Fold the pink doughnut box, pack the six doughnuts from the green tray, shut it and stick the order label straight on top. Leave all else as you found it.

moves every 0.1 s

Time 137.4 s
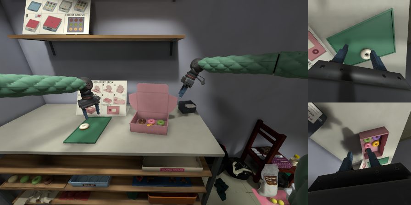C524 R545571438459591503486497401044e648509338 L394601417500600500441500419066e351519299

L452512495500496500500
L464519496
L482522497500499501500
L493519499
L500511499
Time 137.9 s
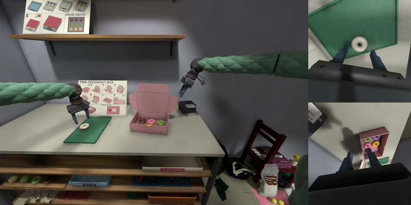C524 R545571438459591503486497401044e649509338 L379610416500600500445500417066e346525296

L500503499
hold
L499498498
hold
hold
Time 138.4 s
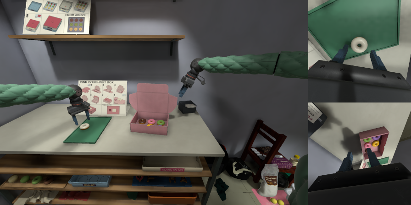C524 R545571438459591503486497401044e648509338 L379611416500600500445500417066e345525296

L500506499500500500508
L500513499e506511510
L499520499e506514511
L499520499e506514511
L499518499
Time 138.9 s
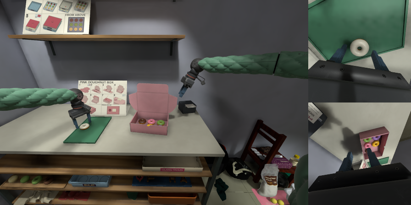C524 R545571438459591503486497401044e648509338 L379619416500600500445500417074e346528297

L500510499
L500503499
hold
hold
L499499498501500500481
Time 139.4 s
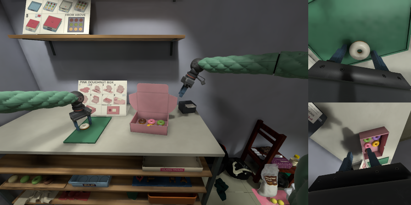C524 R545571438459591503486497401044e648509338 L379622416500600500445500417074e346529298

hold
hold
L500498499
L500498499500500500497
hold
